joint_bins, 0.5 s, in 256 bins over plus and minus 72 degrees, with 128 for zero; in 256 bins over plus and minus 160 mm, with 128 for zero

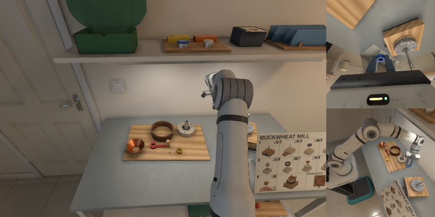R joints 12 48 67 -27 80 -56, 649 -228 232, -31 -38 -87, 79 -62 -1, 24. Torso joints 599. Base. Camera 11 147 784, 79 -3 -61, -3 -100 0

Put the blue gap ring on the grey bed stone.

142 138 104 122 123 92 1 128 128 128 128
